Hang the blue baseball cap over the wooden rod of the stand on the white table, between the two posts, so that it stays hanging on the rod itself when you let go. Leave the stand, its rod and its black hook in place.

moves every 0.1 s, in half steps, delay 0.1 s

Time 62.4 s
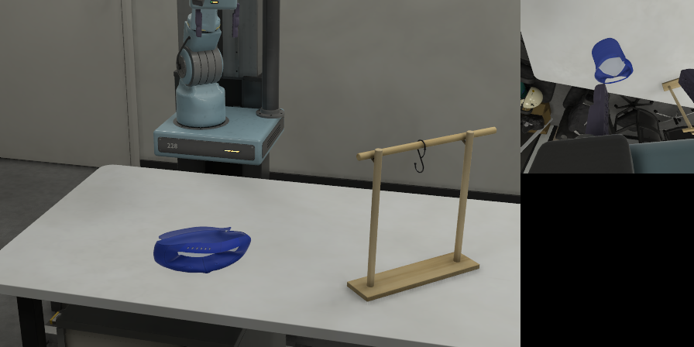C522 R464600711497600494598504520072e466550795

hold
R509510492500494502500
R520526477501486504495
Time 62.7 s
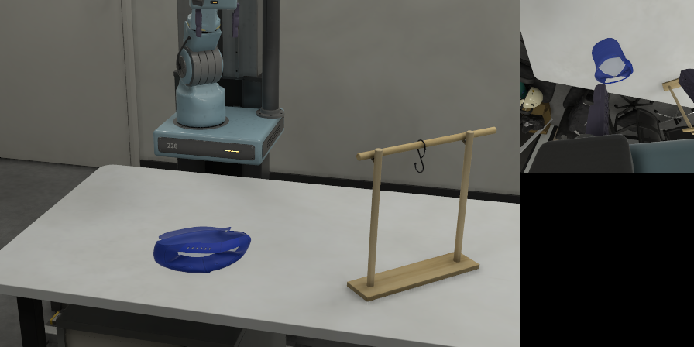C522 R465601710496600494598505521072e467550794

R537550460499476506500
R548568445500464508496
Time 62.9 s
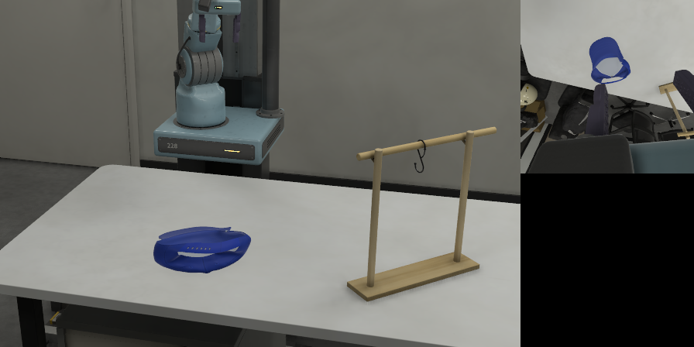C522 R468606706495600493595507529067e469552791

R554580438500456510500
R554584434502454510496
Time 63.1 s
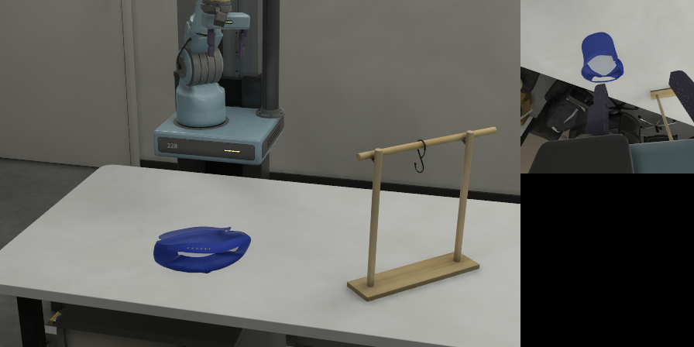C522 R474615699492599493589511545063e473556784

R552584436502454512500
R552588436503450514495
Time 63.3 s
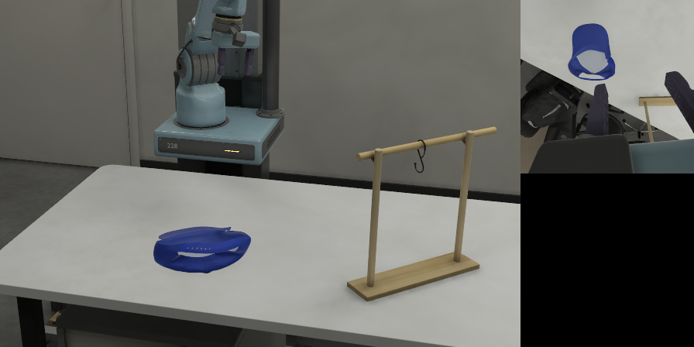C522 R480624692489599492579514559058e477561776

R549588439503448514500
R543588440505448513495
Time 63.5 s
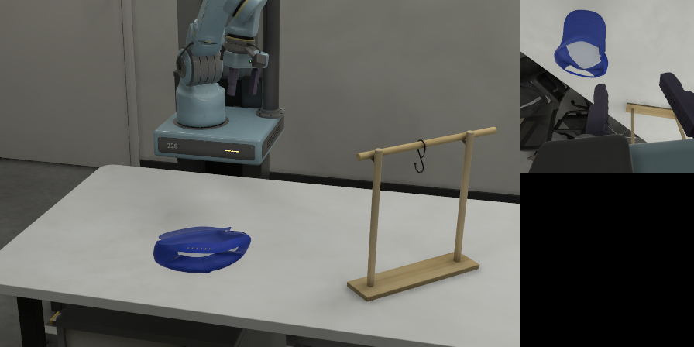C522 R486634685485598491565517574053e481567769

R538586445505446513500
R534586448507446515496
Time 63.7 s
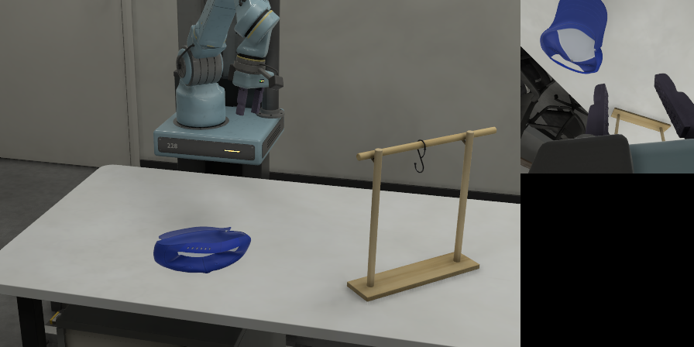C522 R490643679482598490548518586048e485573762

R527582453508446517500
R520578459510446516495
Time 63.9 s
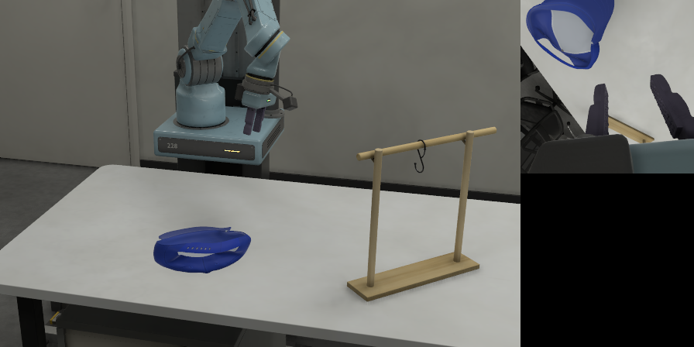C522 R493652674478597489528518594044e487580756

R513574465512446516500
R508574468512446516495
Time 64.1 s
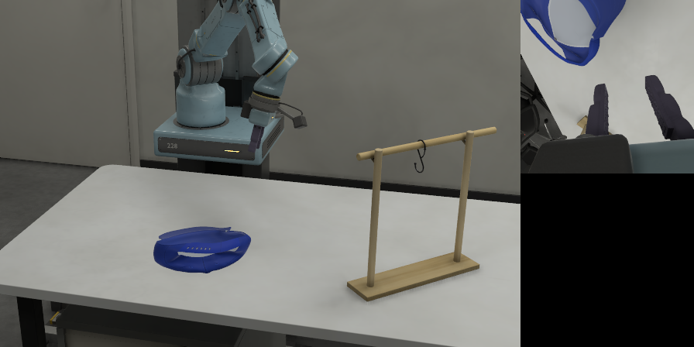C522 R494660670474596488507514599039e489587751

R503570475512446516500
R498564480512448516500
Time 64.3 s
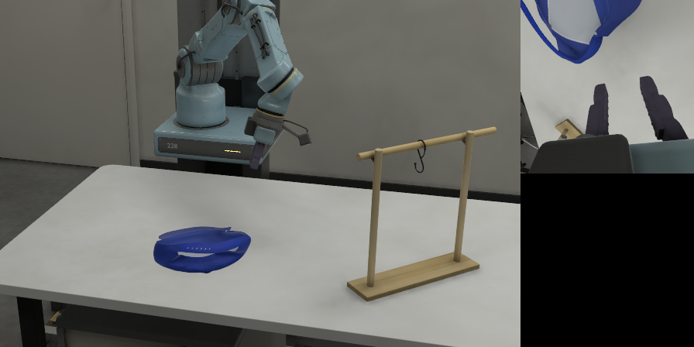C522 R495668667471595487486510598034e490592748

R495556485511456514500
R492542489511466512500
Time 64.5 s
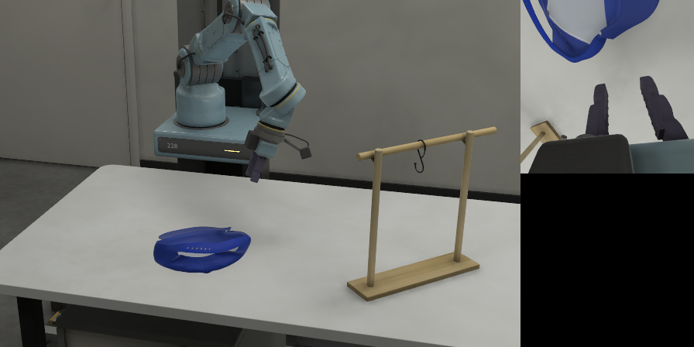C522 R494675665468593485468504595034e491597745

R495524495506478507500
R498510498503492504497
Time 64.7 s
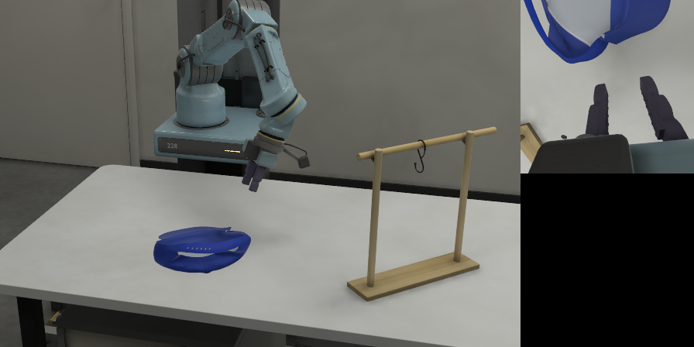C522 R494678664466593485460500591034e491598744

R500502500500500502497
R500498500500500500500
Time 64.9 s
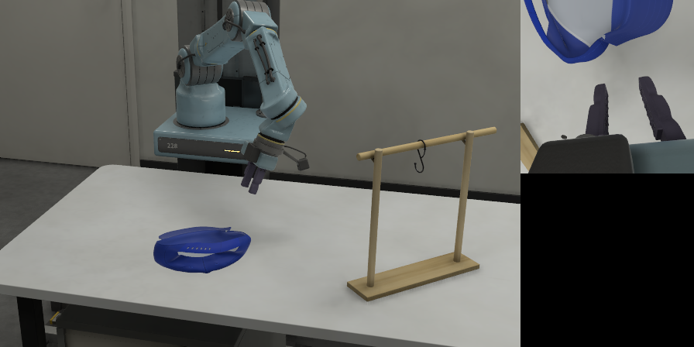C522 R493678664465593485459500591031e491599744

R500498502
hold
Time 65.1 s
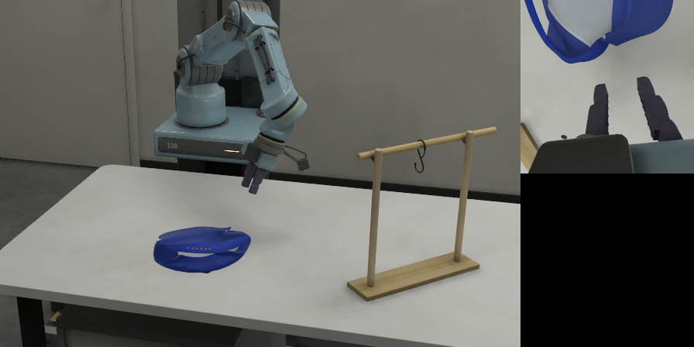C522 R493678664466593485459500591031e491599744

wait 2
R498502498
R486510493
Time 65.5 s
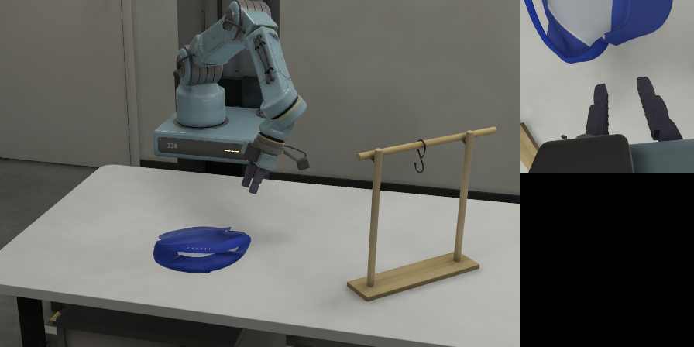C522 R493678664466593485459500591031e491599744

R469520486
R450530476
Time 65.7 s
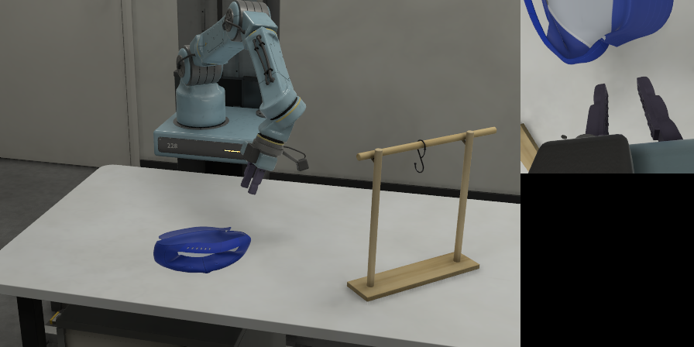C522 R492679663466593485459500591031e489600743

R436538468
R429544466
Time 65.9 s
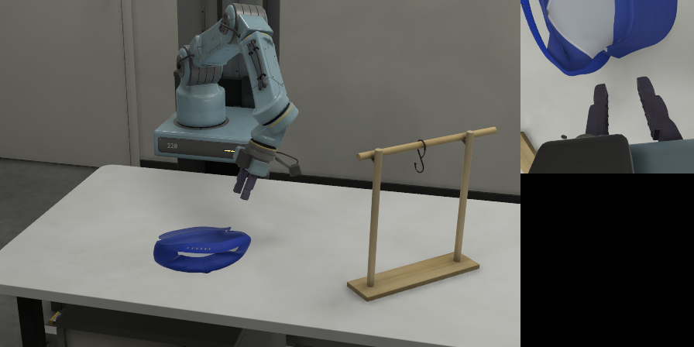C522 R486683660466593485459500591031e486603740

R430544468498502500500
R435546471
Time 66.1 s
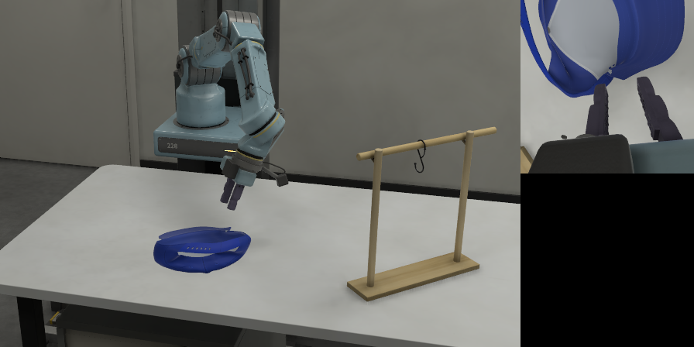C522 R478687657466593485459500591031e482607736

R441548473
R455554479
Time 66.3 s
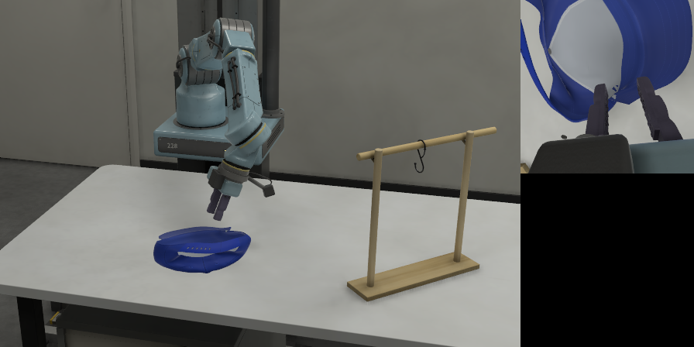C522 R471693654465593485460500592031e478612734

R466558485500500498500
R475554489
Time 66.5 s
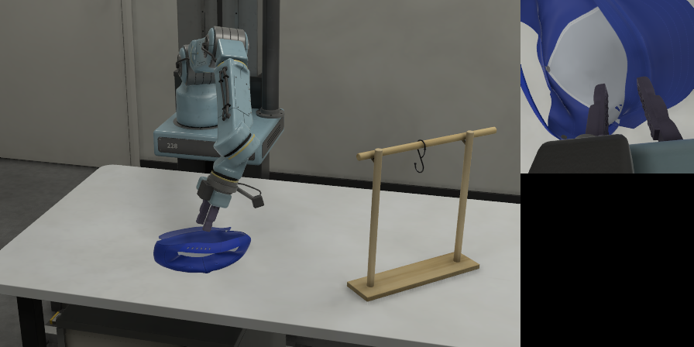C522 R466699651465593485460500592031e476617731

R482544492
R489532494
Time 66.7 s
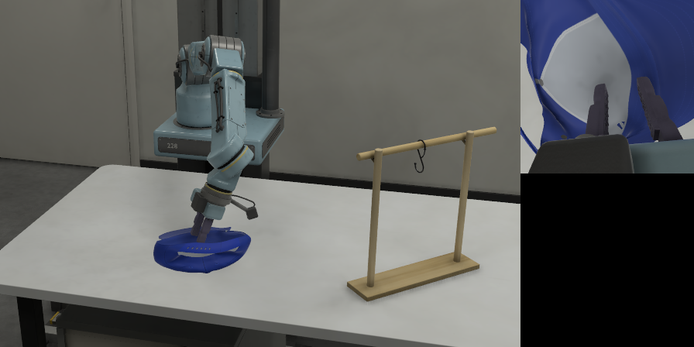C522 R464704650466593485460500592031e475621730

R493520497
hold
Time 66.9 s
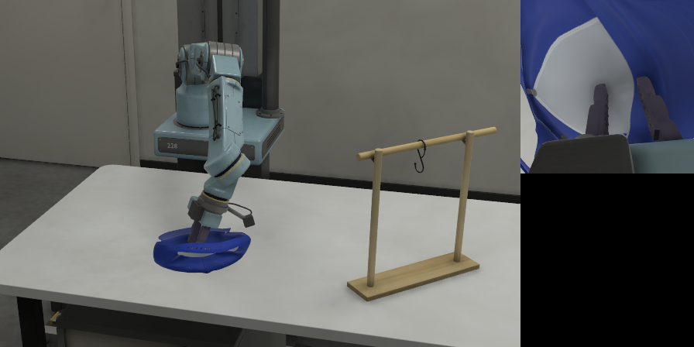C522 R463707650466593485460501592031e474623729

R500502500
hold
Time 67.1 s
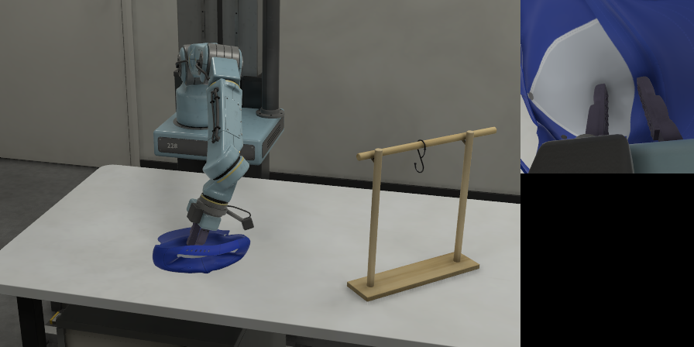C522 R463708650466593485460500592031e474623729

hold
R500502500
R498506498
R495512497
R493516497
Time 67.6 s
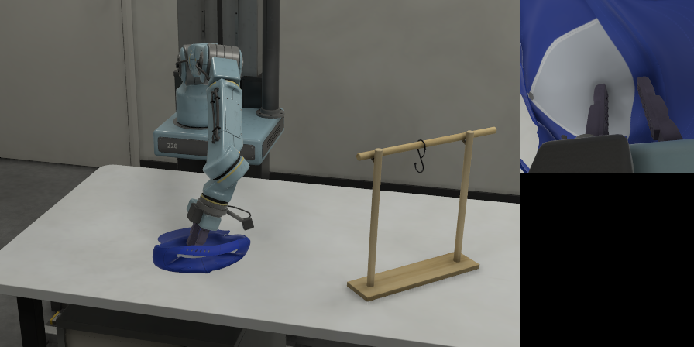C522 R463708649466593485460501592031e474623729

R494518499
R494520499
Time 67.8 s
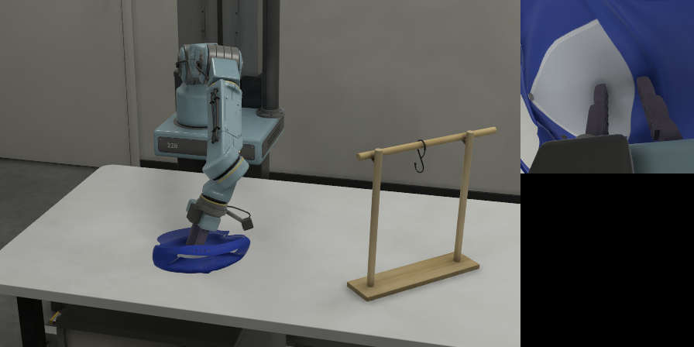C522 R462708649466593484460501592031e474623729

R496522499500500500469
hold
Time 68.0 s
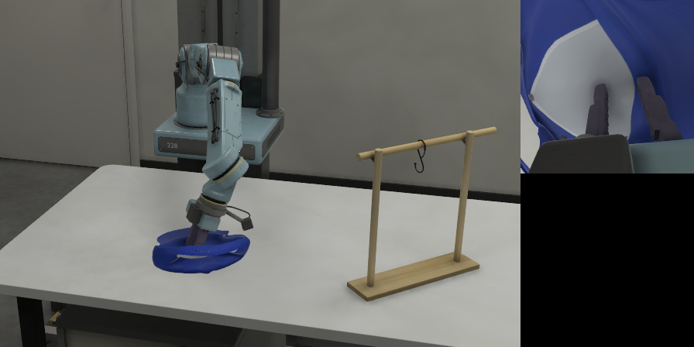C522 R462708649466593484460501592031e474624729

hold
hold
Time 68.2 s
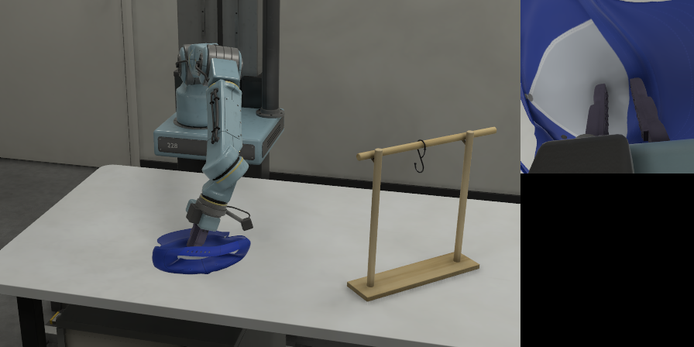C522 R462708649466593484460501592014e474624729

R496522501
hold
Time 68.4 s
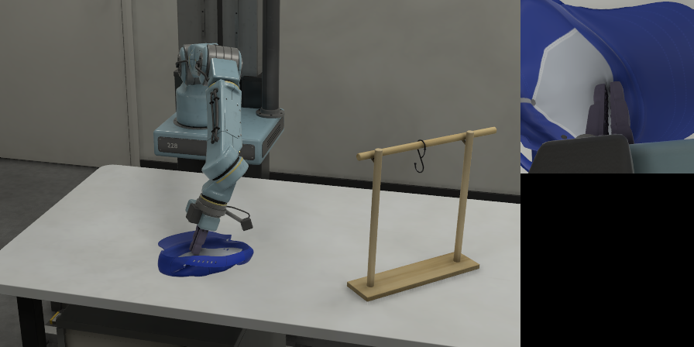C522 R462708649466593484460501592002e474623729

hold
hold
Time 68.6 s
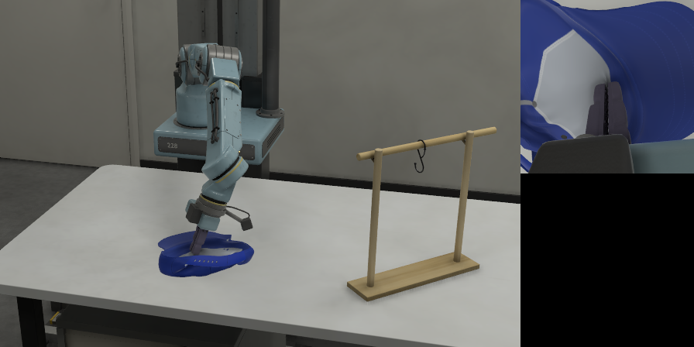C522 R462708649466593484460501592001e474623729

hold
R496502501
R495476503
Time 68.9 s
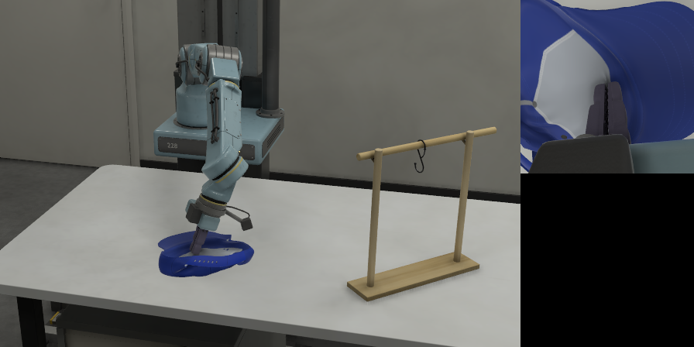C522 R462708649466593484460501592001e474623729

R493438506498498498500
R492408512
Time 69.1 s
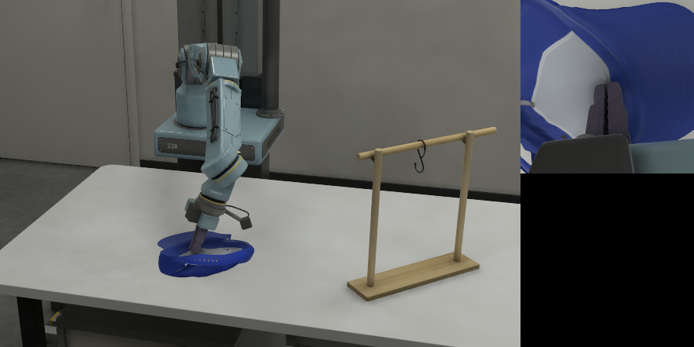C522 R461705650466593484460501592001e473618731

R490400519498498498500
R485402524498498498500
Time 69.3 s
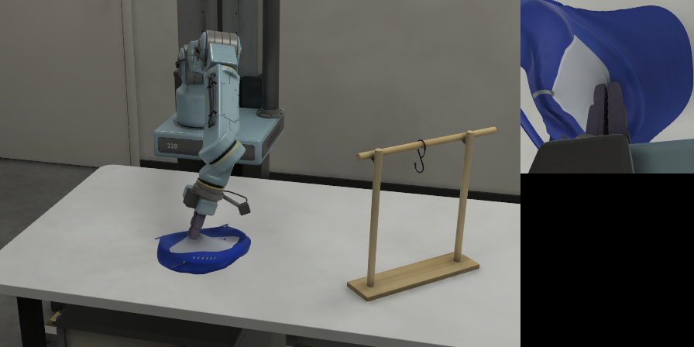C522 R460694651467593483459502591001e473608734

R481404528496498499500
R478406533
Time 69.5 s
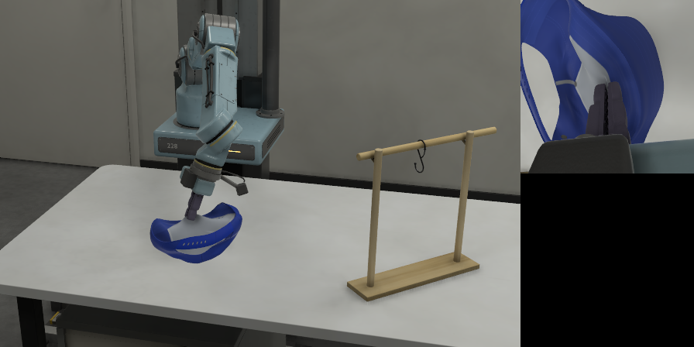C522 R458683654468593481458504591001e471598738

R477410537498500498500
R476414540498498498500
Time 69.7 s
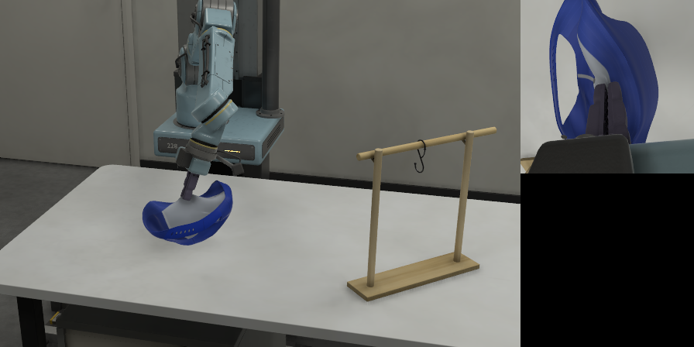C522 R456673658468593480458505590001e470590743

R472414543498498498500
R471416547498498498500
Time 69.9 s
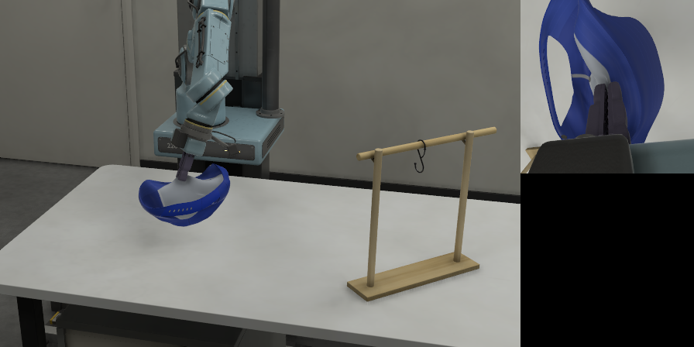C522 R453664662469593478457507590001e468581749

R471420549498498498500
R470422551498498498500
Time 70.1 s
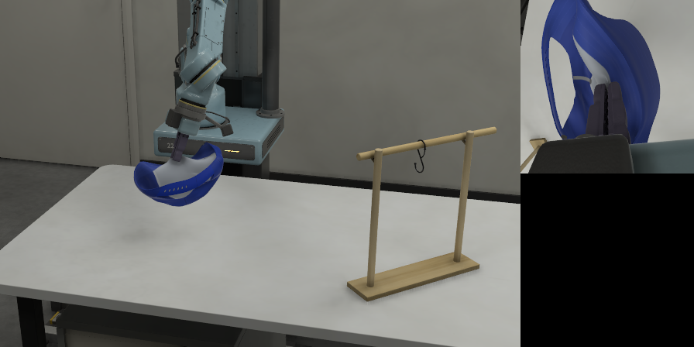C522 R450655668470592477456508590001e466574756

R466422554498500498500
R465422556498500498500
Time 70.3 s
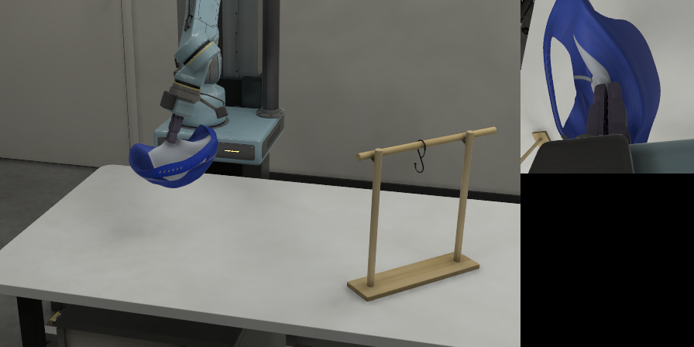C522 R447646673470592476456509589001e463567763

R465428556498498498500
R465430556496498499500
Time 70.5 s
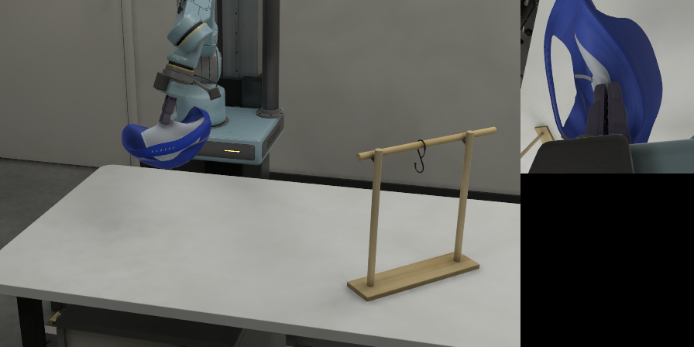C522 R443638680471592475456510589001e461561771

R463432559495498497500
R462432561
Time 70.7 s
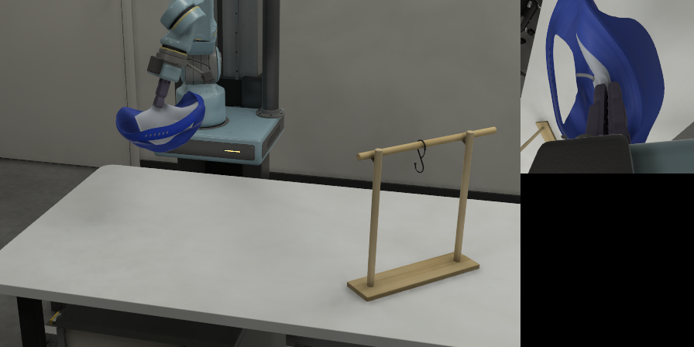C522 R439630686472592473455513589001e458556779

R460434563498498498500
R462440563496498499500
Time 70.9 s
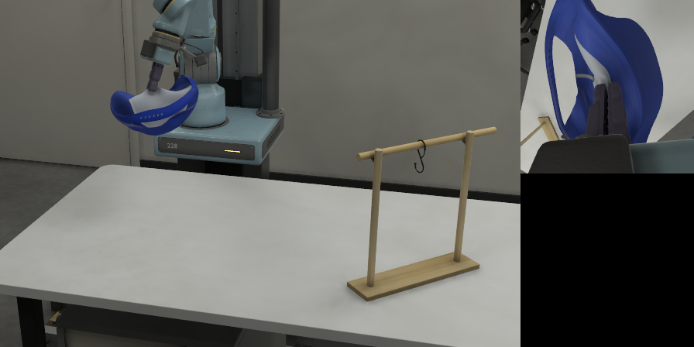C522 R435623693473592472455514588001e456552787

R468452554496498499500
R475466538498498498500
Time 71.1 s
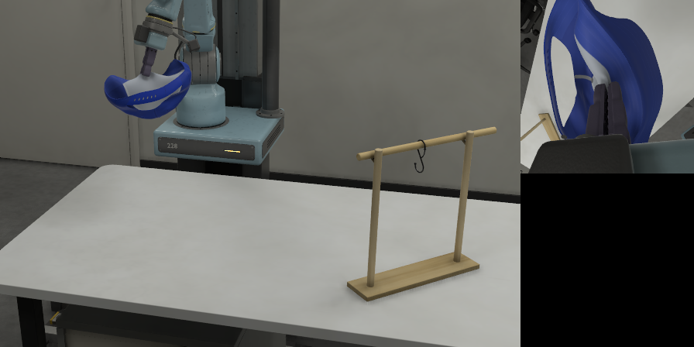C522 R431617700474592469454516587001e454549795

R488484519
hold
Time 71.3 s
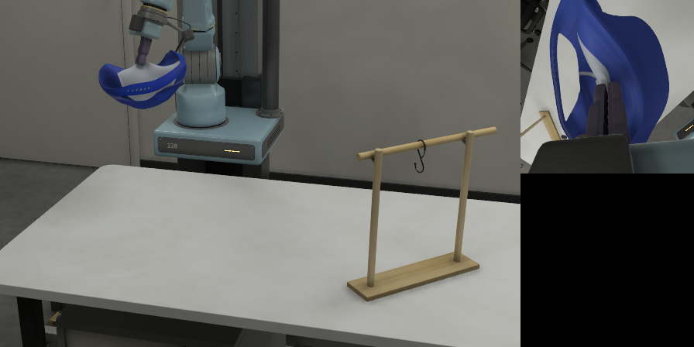C522 R428614703474591469453517587001e454548797

R500500500
hold
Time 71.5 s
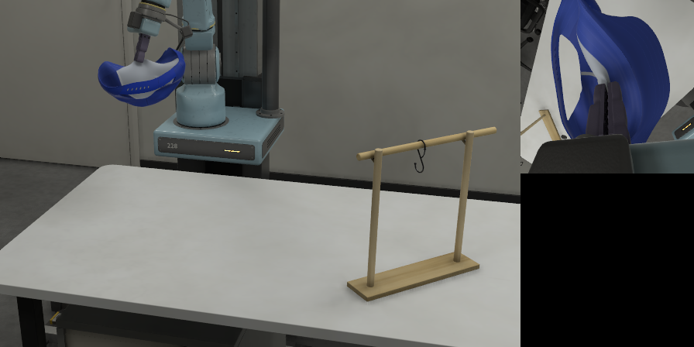C522 R428614704474592469453516587001e454548797

hold
B500503500
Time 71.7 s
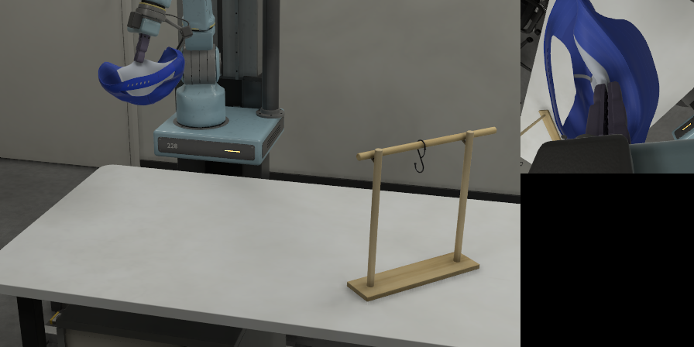C522 R428614704474592469453516587001e454548797

B500510500
B500518500
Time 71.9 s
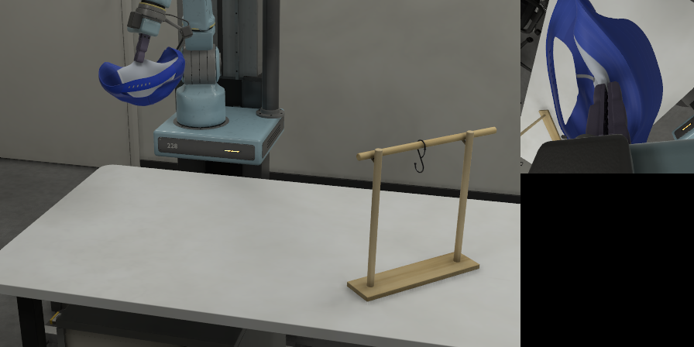C522 R429614703474592469453516587001e455548797

B500526500
B500533501
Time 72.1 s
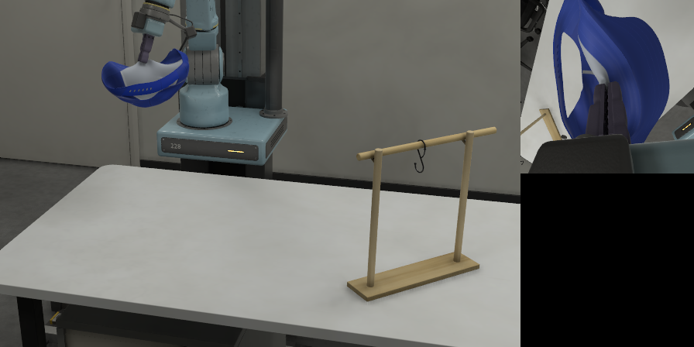C522 R433614702474592469453516587001e460548796

B500540501
B500545501
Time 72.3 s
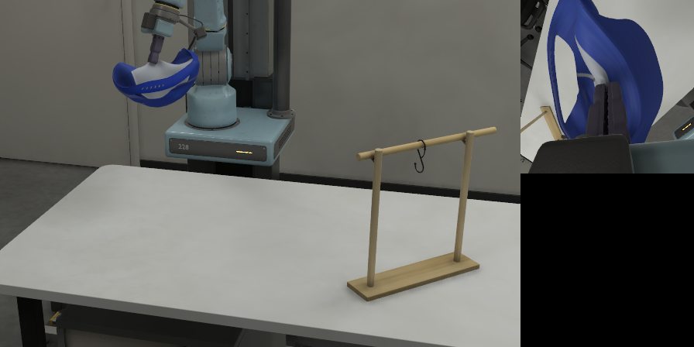C522 R441614700474592469453516587001e469548794

B500551500
B500556501
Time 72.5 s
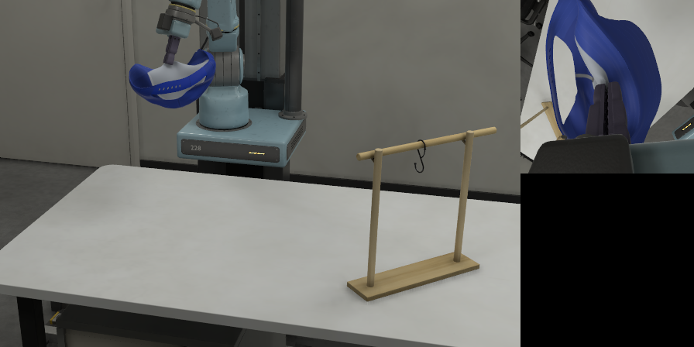C522 R451614698474592469453516587001e479548791

B500561501
B500565501
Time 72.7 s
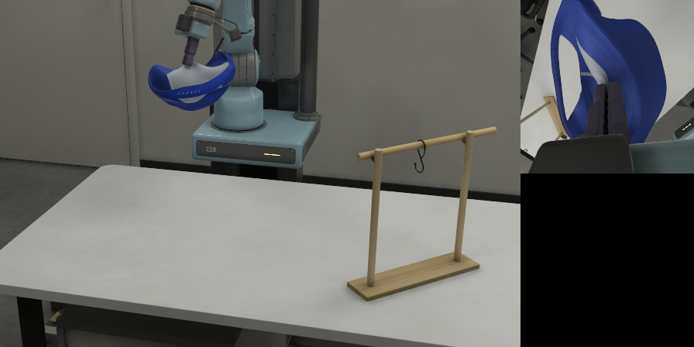C522 R463614695475592469453516587001e492548788

B501567501
B501568501
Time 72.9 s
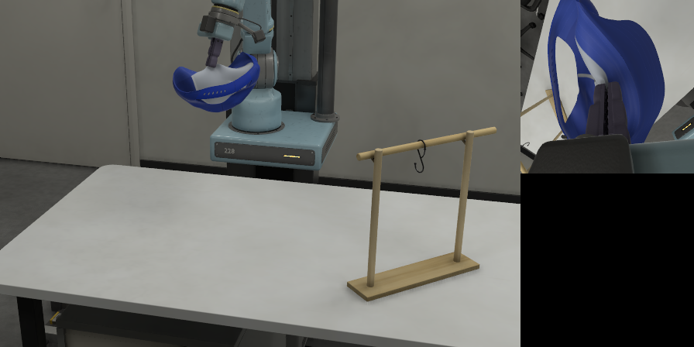C522 R477614691475592469453516587001e506548784

B500568501
B500569501
